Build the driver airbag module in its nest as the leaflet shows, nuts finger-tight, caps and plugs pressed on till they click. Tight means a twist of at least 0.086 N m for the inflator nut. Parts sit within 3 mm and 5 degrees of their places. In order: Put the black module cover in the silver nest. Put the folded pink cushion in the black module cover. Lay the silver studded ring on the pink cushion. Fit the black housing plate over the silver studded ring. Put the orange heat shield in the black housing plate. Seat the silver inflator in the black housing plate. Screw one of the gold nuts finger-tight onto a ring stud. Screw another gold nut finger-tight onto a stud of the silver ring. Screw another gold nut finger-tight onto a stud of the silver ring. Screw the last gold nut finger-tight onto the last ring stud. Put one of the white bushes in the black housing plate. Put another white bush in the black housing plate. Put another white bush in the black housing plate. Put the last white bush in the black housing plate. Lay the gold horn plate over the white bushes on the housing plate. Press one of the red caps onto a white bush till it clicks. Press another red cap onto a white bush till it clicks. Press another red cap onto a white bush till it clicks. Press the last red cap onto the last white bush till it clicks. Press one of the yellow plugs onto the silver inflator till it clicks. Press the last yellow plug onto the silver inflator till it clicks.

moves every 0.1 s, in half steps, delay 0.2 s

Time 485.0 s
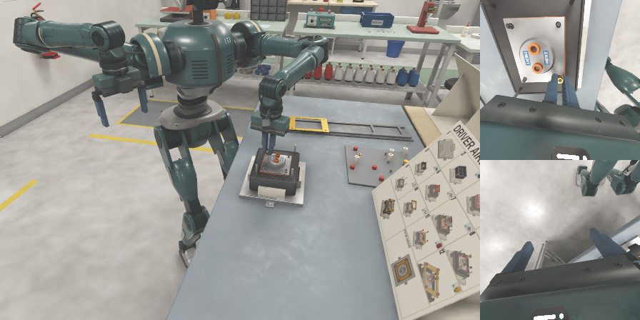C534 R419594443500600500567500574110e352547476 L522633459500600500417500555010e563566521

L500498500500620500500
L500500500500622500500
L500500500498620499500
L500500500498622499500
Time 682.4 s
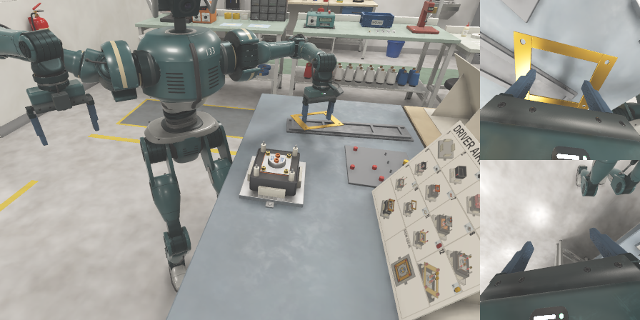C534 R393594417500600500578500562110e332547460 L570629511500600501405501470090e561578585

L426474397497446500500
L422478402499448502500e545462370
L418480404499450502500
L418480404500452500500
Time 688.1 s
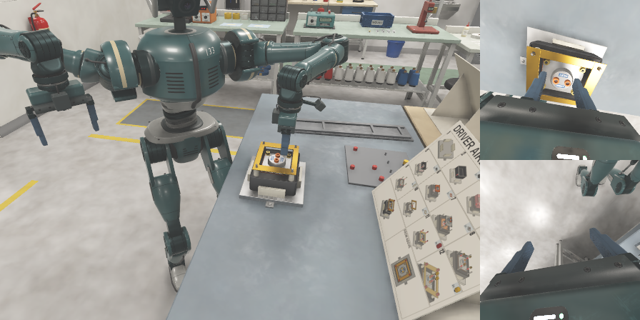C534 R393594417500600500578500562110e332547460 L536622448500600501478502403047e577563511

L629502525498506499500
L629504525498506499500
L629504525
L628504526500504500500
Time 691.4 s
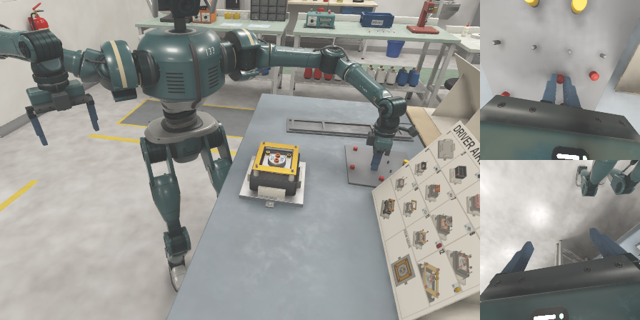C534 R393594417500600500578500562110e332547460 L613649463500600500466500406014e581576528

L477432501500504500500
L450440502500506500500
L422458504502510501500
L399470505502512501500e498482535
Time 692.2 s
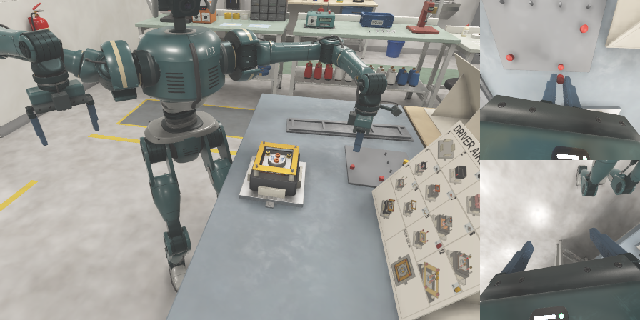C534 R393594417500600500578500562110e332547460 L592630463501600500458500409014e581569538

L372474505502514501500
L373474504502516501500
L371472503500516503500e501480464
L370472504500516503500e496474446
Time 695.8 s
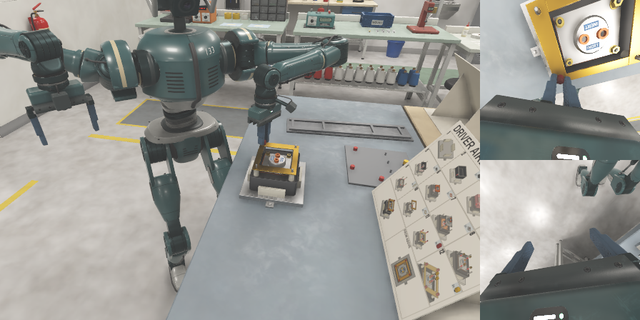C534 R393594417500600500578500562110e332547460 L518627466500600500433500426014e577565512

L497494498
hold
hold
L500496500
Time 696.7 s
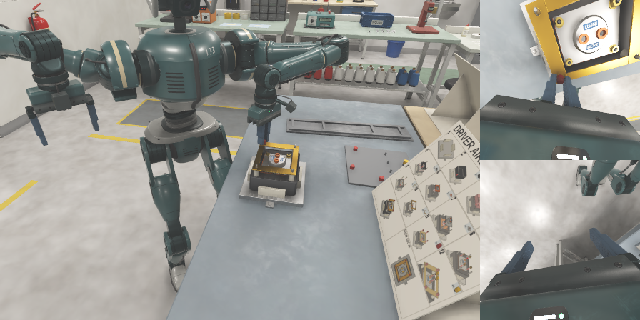C534 R393594417500600500578500562110e332547460 L518626466500600500433500426019e577563512

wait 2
L500484500
L503464502500500500503
L520450507500506500500
L540452513500512500500
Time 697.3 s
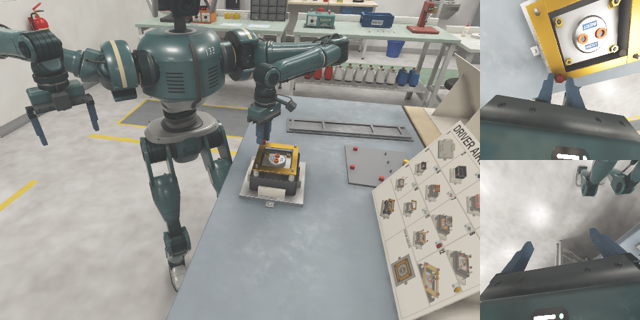C534 R393594417500600500578500562110e332547460 L518625466500600500433500426024e577563512

L568478521500520500500
L591508527500526500500
L609524532500530500500
L618528537501534498500
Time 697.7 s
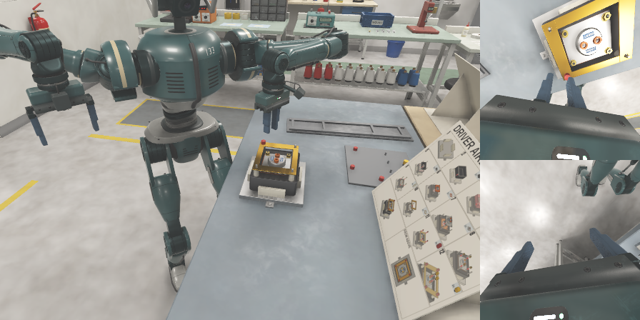C534 R393594417500600500578500562110e332547460 L526617468500600500427500432027e579561522

L620530538501536498500
L621530536501536498500
L623530537500536497500
L623528537500536497500
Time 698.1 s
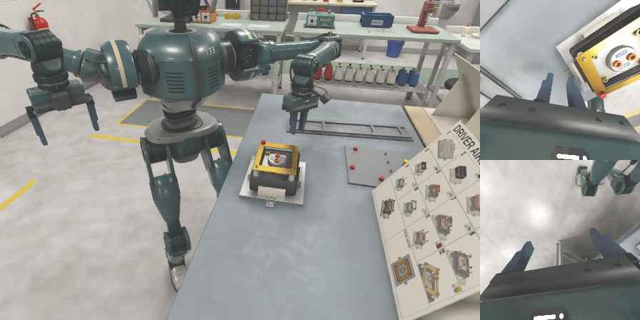C534 R393594417500600500578500562110e332547460 L549622475499600500413499451027e580569544

L621528536500538500500
L621528533500538500500
L621528533500536497500
L618528534500534497500
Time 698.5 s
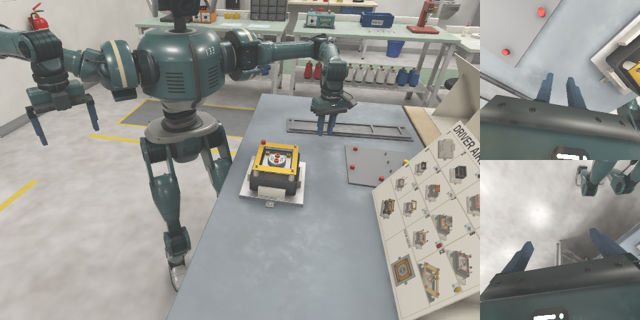C534 R393594417500600500578500562110e332547460 L575628483499600500403499475027e577572558

L601524529500530500500
L583524524500526500500
L556532515500518497500
L531544507500510497500
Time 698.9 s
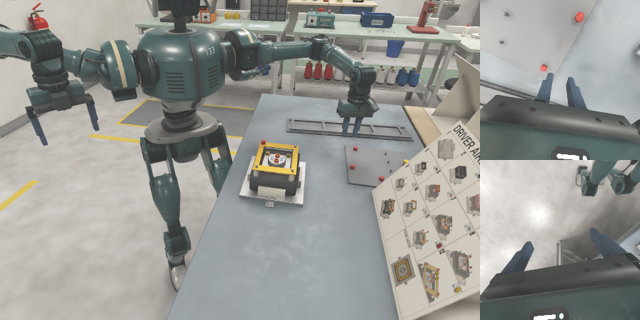C534 R393594417500600500578500562110e332547460 L599634490499600500400499499027e575574562

L514548500
L504546498
L498538499
L498528499
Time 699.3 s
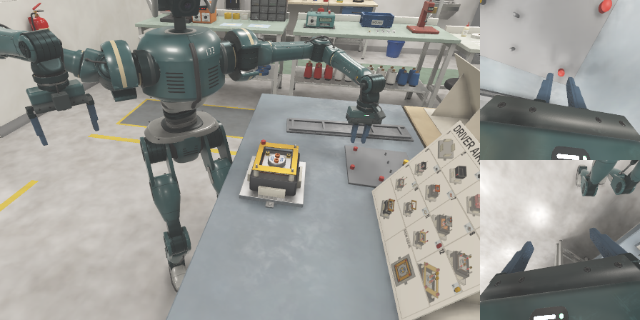C534 R393594417500600500578500562110e332547460 L607642493500600500400500508027e576574560

L501514498
L501506498
hold
hold
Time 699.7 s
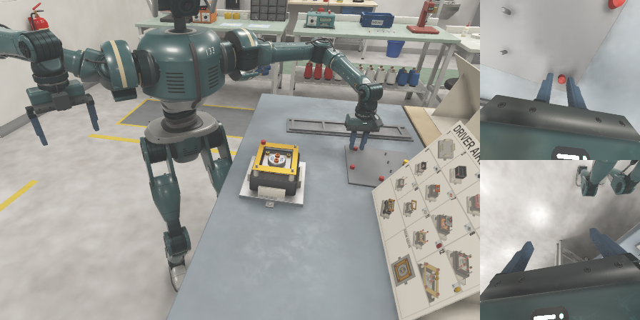C534 R393594417500600500578500562110e332547460 L607649493500600500400500507027e576575559

hold
L496498499
L492498497
hold
hold
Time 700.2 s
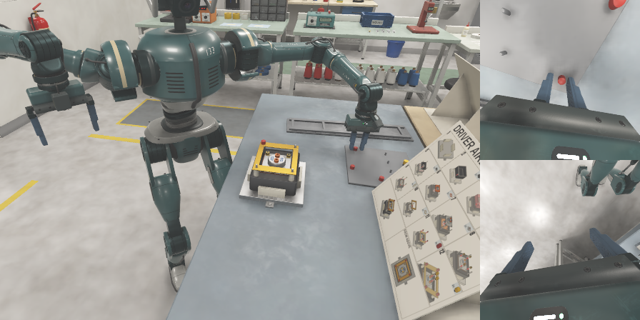C534 R393594417500600500578500562110e332547460 L607649493500600500400500507027e576575559

hold
L500500500500502500473
hold
L500500500500500500500
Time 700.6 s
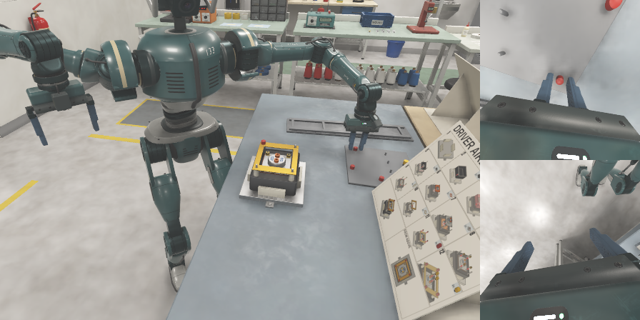C534 R393594417500600500578500562110e332547460 L606649492500600500400500508026e576575559

hold
hold
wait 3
L500482500
L498462499
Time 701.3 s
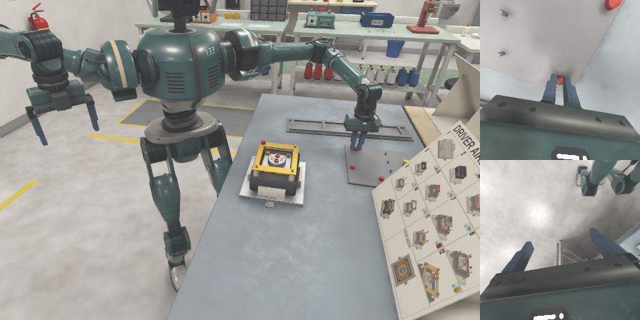C534 R393594417500600500578500562110e332547460 L606649492500600500400500508014e576575559

L491440491500508500500
L483432483500518500500
L462442466500534500500
L443460448500552500500
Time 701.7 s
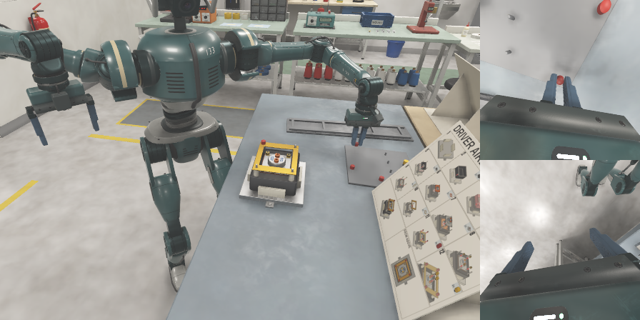C534 R393594417500600500578500562110e332547460 L605642492500600500400500510014e576574560

L426470428500570500500
L412470416500580500500
L407472413500584500500
Re500500500 L407472413500584500500e514486417
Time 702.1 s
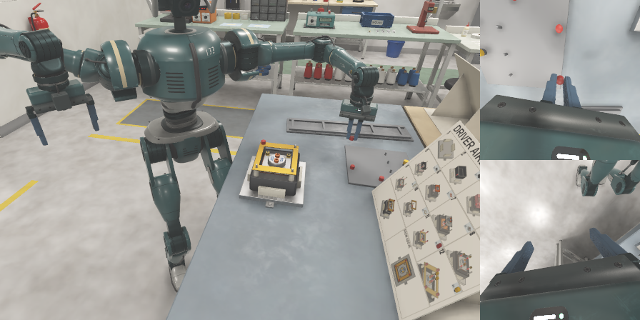C534 R393594417500600500578500562110e332547460 L595632481500600499410500544014e578574555

L407472413502586501500
L407470413500586500500
L407472413500586500500
L409472414500584500500
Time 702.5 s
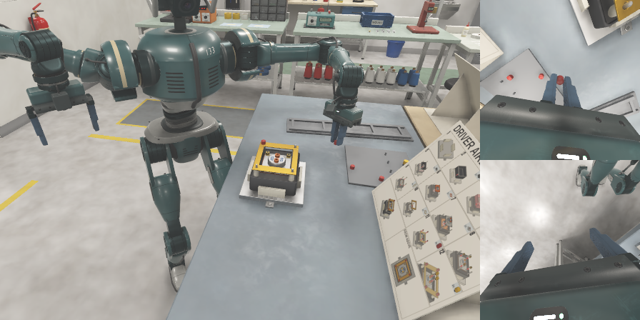C534 R393594417500600500578500562110e332547460 L575626463500600500452500588014e581571538

L407472410500586500500
L407472413500584500500e474482394
L414472420499578502500e469482405
L424478430497570500500e465482414
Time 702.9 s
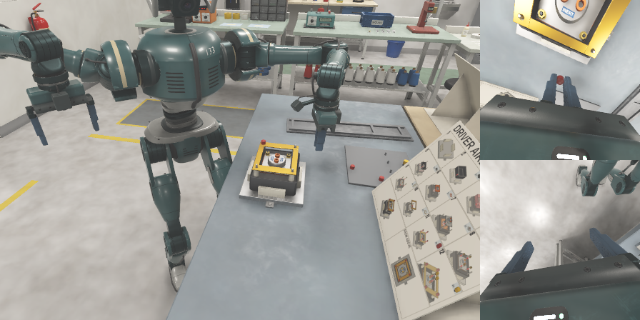C534 R393594417500600500578500562110e332547460 L556620445500600501513499599014e579569516

L438498442497558500500
L455520456500542500500
L476530476500522500500
L491530491
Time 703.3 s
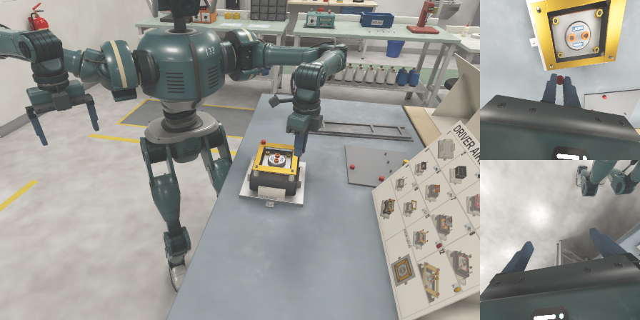C534 R393594417500600500578500562110e332547460 L540616430500600500559500581014e572566498

L500518500
L502506501500500500500
hold
hold
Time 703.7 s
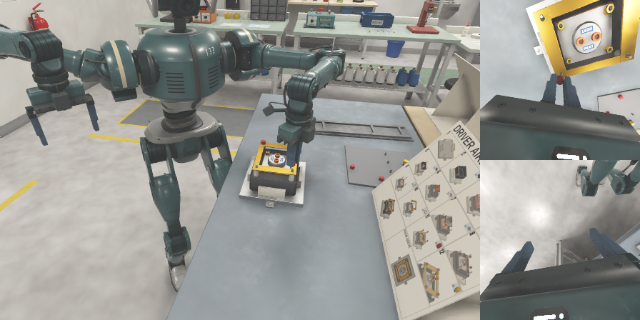C534 R393594417500600500578500562110e332547460 L537621427500600500567500574014e570568494

hold
L502508501
L502516501
L502518501
L500516500
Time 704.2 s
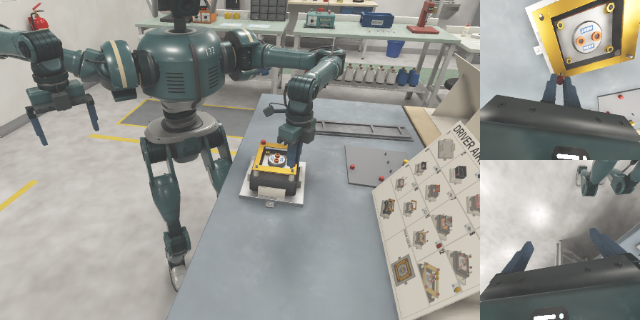C534 R393594417500600500578500562110e332547460 L537622427500600500567500574014e570569494

L500514500
L500514500
L500510500
L500508500
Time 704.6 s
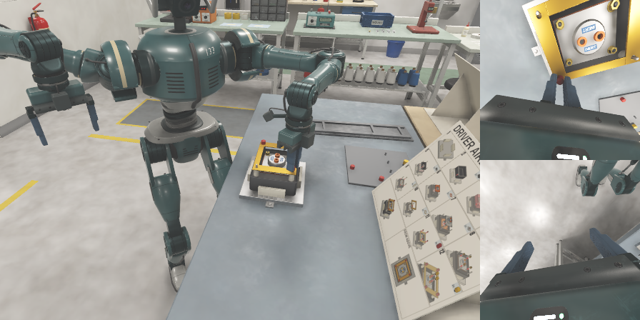C534 R393594417500600500578500562110e332547460 L537626427500600500567500574014e570570494

L500506500
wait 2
L500508500
L500514500
L500518500
L500520500
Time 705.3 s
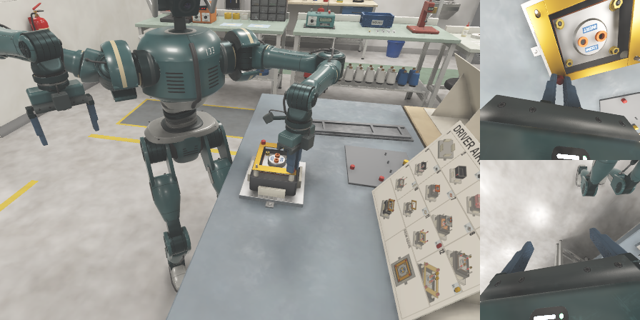C534 R393594417500600500578500562110e332547460 L537627427500600500567500574014e570571494

hold
hold
L500512500
L500506500
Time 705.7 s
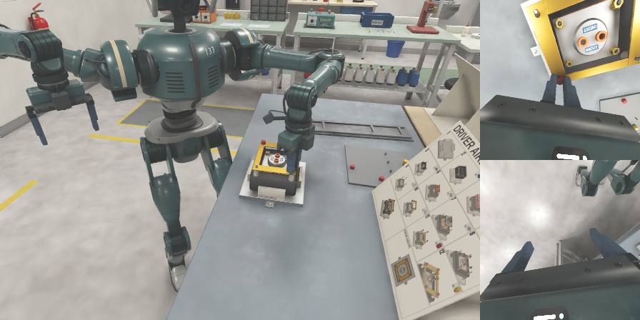C534 R393594417500600500578500562110e332547460 L537627427500600500567500574014e570571494

L500500500
L500496500
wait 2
L500496500500500500510
hold
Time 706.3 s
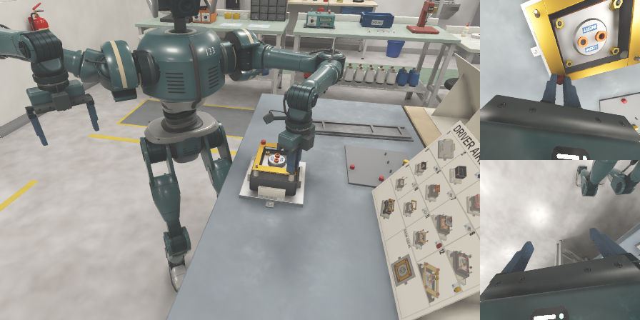C534 R393594417500600500578500562110e332547460 L537627427500600500567500574014e571571494

hold
hold
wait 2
L498484499
L500464500500500500503
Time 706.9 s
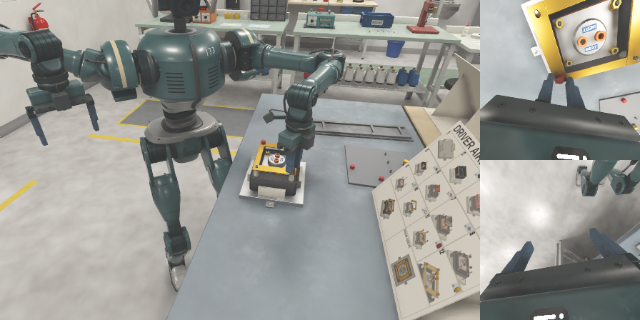C534 R393594417500600500578500562110e332547460 L537626427500600500567500574024e571571494

L503440502
L511430508
L532452520500502500500
L556490535500504500500
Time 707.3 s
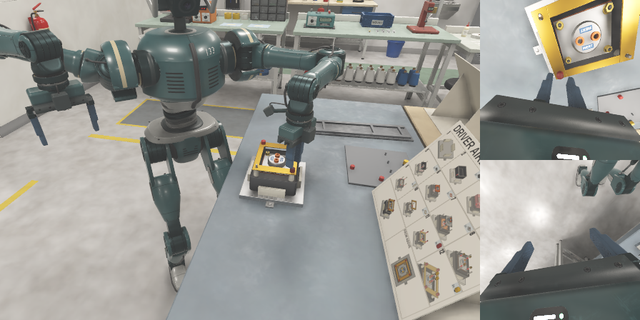C534 R393594417500600500578500562110e332547460 L537620427500600500567500574027e570568495

L580520549500506500500
L595536557500506500500
L600546560500506500500
L601548561500508500500e523518582
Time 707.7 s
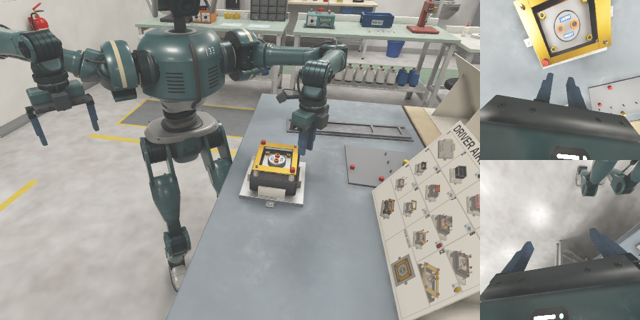C534 R393594417500600500578500562110e332547460 L545614432500600500568500573027e575567504

L601546561e517514577
L601544561500506500500e511512571
L600546560501506498500
L596544558501506498500
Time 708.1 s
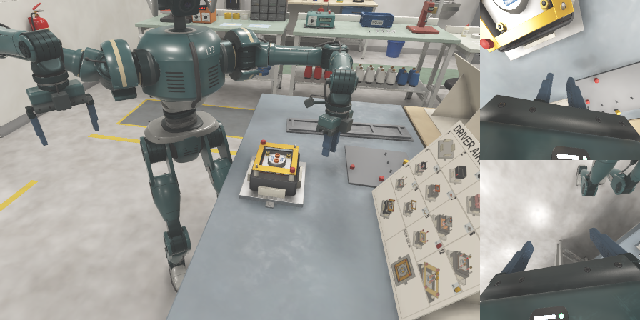C534 R393594417500600500578500562110e332546460 L569625446500600500572501569027e580571521

L582538550500506500500
L565534540
L543540525
L524548514501502498500
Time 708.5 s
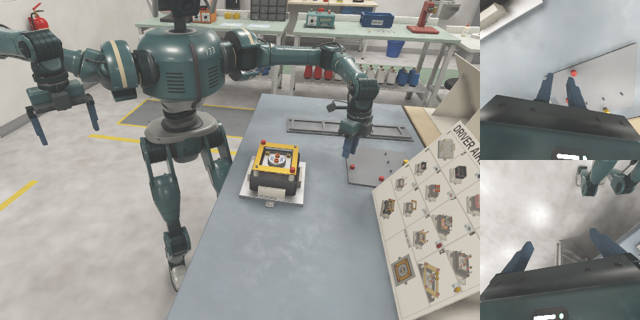C534 R393594417500600500578500562110e332547460 L588634458499600500575500566027e581574533

L509550504
L503544500
L498536499
L498526499
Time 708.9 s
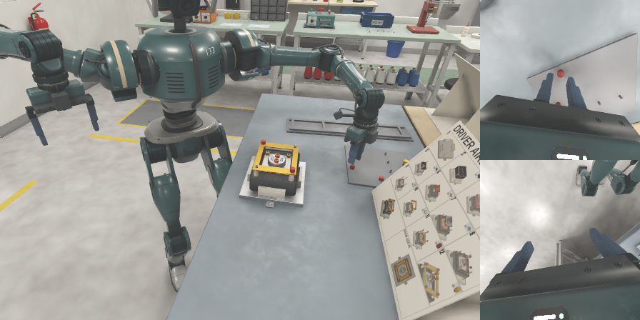C534 R393594417500600500578500562110e332547460 L595643462500600500577500564027e581577535

L500516500
hold
hold
hold
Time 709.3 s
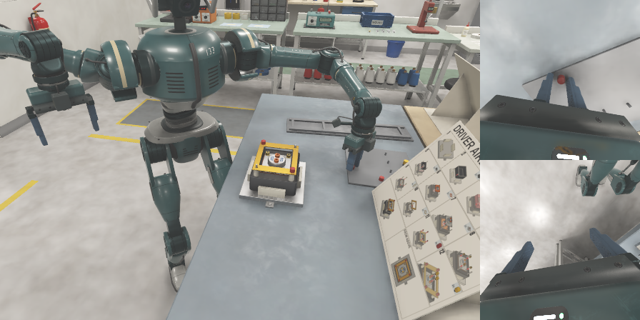C534 R393594417500600500578500562110e332547460 L595649462500600500576500564027e581579534

hold
L500500500500500500473
hold
hold
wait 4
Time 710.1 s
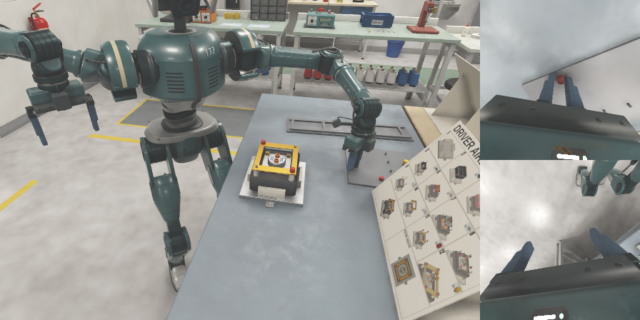C534 R393594417500600500578500562110e332547460 L595649462500600500577500564016e581579534

hold
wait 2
L500480500
L500458500
L500430500
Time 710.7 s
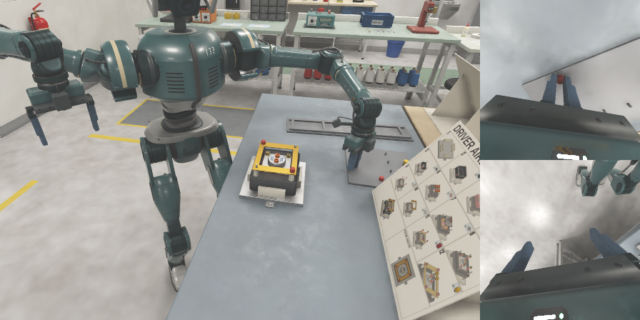C534 R393594417500600500578500562110e332547460 L595649462500600500577500564014e581579534

L496414502
L482414495500504500500e502472504
L463430486500512500500e498474496
L437452478500520500500
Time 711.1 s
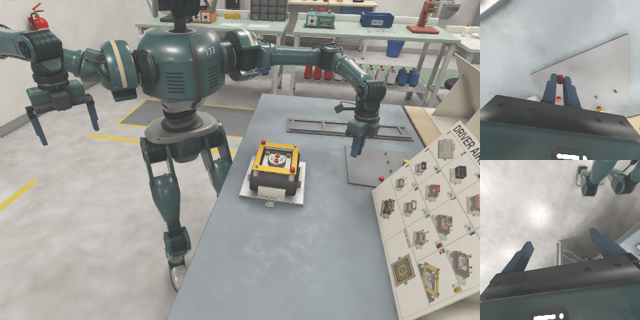C534 R393594417500600500578500562110e332547460 L594633462500600500577500564014e581575536

L414472469500528500500
L392480459500534500500
L380482455502538501500
L377482456502540501500
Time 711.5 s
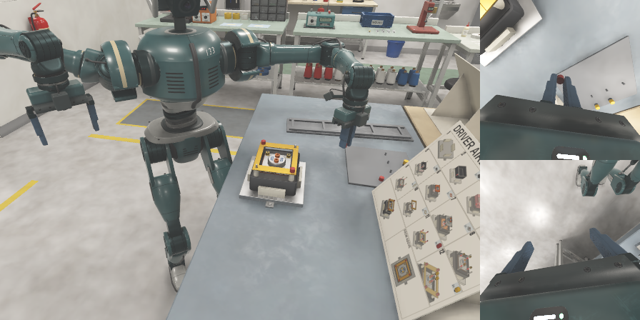C534 R393594417500600500578500562110e332547460 L580624457500600500586500551014e581572533

L374482456500540500500
L374482456500540500500e485484421
L376482454499540502500e478484413
L376482454499538502500e471486412
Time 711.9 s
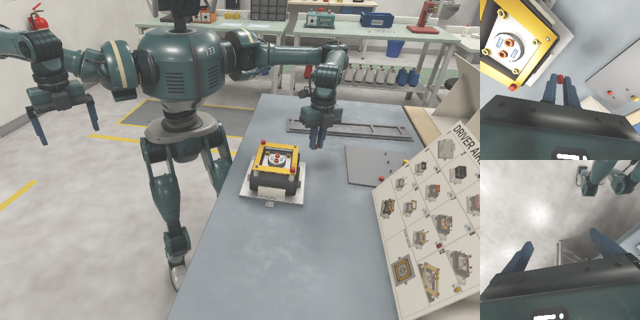C534 R393594417500600500578500562110e332547460 L554620447501600500597499524014e580570520

L374482456499538502500e460484404
L385482459500536500500
L399488463500534500500
L417506472499528502500
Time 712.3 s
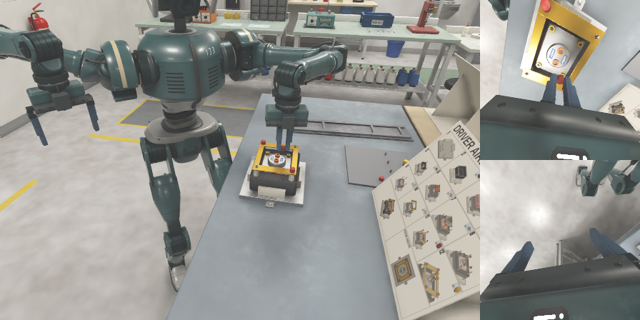C534 R393594417500600500578500562110e332547460 L528616438500600500600500497014e574567501

L437524478499520502500
L468532487
L489530495500504500500
L498518499
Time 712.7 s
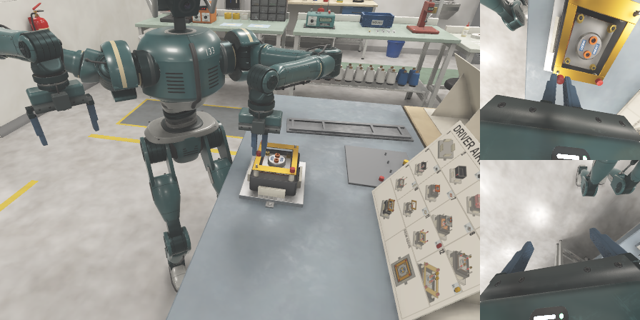C534 R393594417500600500578500562110e332547460 L513618433500600500598500480014e565567487

L500508500
hold
hold
hold
L500506500
